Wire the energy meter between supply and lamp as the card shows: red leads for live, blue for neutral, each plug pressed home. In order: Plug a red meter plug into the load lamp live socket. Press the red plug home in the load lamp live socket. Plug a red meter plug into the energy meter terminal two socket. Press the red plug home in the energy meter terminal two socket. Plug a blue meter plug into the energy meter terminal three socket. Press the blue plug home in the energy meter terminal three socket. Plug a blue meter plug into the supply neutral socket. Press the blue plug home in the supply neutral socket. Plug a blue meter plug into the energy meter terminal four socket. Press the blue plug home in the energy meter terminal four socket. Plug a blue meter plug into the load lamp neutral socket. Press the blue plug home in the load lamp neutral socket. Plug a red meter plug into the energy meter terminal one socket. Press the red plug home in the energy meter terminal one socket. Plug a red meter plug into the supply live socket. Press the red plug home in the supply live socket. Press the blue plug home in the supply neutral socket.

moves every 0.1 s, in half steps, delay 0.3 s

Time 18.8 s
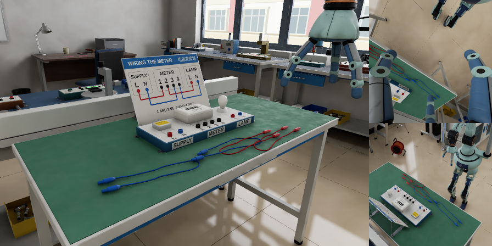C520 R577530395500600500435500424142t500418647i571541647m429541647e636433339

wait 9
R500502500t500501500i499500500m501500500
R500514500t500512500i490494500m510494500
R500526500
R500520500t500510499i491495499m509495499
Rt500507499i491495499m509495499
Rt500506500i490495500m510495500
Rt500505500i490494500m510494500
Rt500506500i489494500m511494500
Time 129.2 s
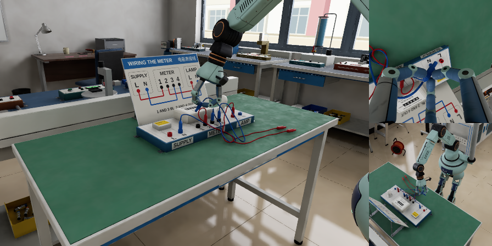C520 R516566473468595497406469514010t500483632i510506632m490506632e586457425

R565498582536492486500
R565498582536492486500
R564496583536492483500
R565496584536492483500
R565498582533492483500
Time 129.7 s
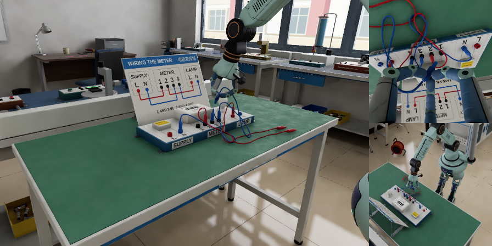C520 R534564496478594526402478496010t500483632i509506632m490506632e592454425

R566500583533492483500
R564506583533494483500
R557520576529496484500
R550532565525496485500
R538548549523496487500
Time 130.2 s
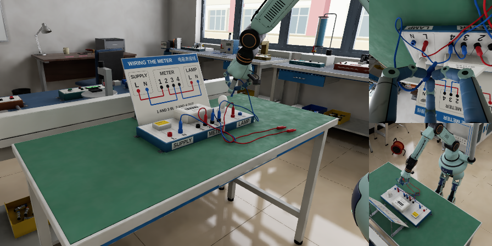C520 R552563519488584552401496484010t500483632i509506632m490506632e595455430

R523566531523496487500
R509572516519496491500
R500558506512498495500i500499500
R499542501
R500520500t500505498i502500501m504495496
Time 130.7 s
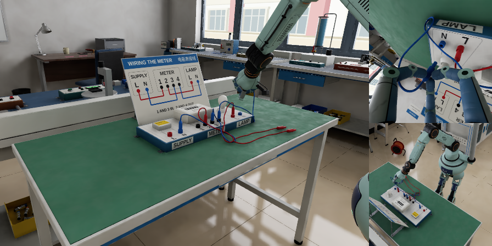C520 R564573534496572570403514481010t500483632i509506632m490506632e594464439

Ri497498497m505497496
hold
hold
hold
hold
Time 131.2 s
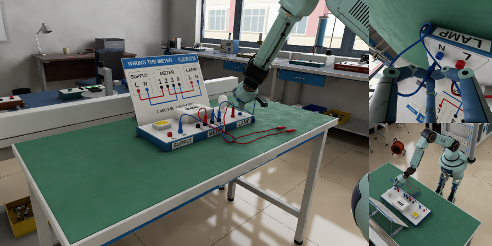C520 R565582535497568573403517481010t500484632i509506632m490506632e591470444

hold
R503478500
R508458500500502500500
R525458501496510504500
R541470503491518508500
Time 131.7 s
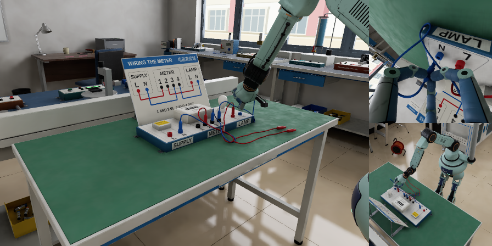C520 R565582535497568573403517481008t500484632i507505629m491507632e591470444

R548482505487524512500
R549490503484530515500
R548496502485532516500
R547498503487532515500
R545500504487532518500
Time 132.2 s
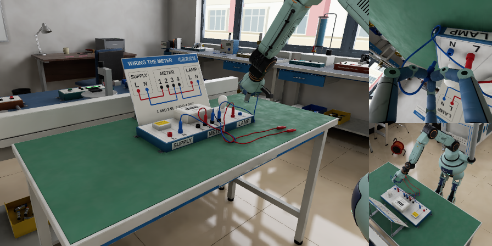C520 R572574536502572569401511492008t500484632i507505629m491507632e596463440

R544504503485530519500
R544504503487530521500
R541506503486528524500
R537510501486526524500
R535512503486526524500
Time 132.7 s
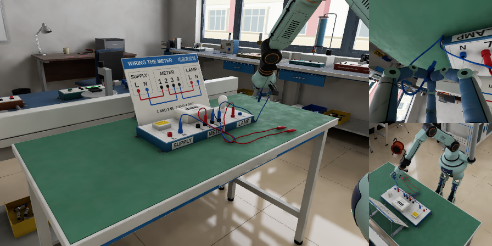C520 R585574536508582557402495521008t500484632i507505629m491507632e602462442

R535514503485526525500
R532516503485524528500
R528520501485522528500
R524522502485522528500t500505498m505494497
R521524502483520529500t500504498i499499500m504495497
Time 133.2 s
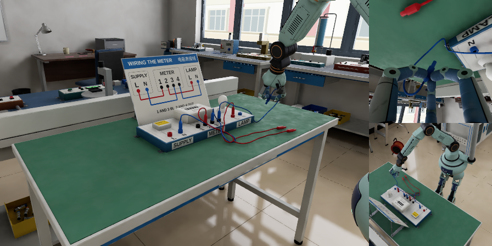C520 R596576537502589545414478546008t500484632i507505629m491507632e608462445

R520524504483520529500m505494496
R517526503483518529500t500505497i498499499m505494495
R514528501483518529500t500506497m506493495
R511528500483518529500i497498498m506493494
R510530502482518530500t500505497i498499499m505494495
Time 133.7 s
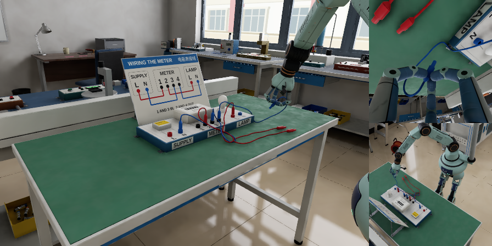C520 R602583537485593533433466566008t500484633i507505630m491507633e616466451

R508532503481516529500t500506496i497498498m506493494
R506532503481516529500i497499499
R504532502479516530500
R504532502479514528500
R504534502482512525500
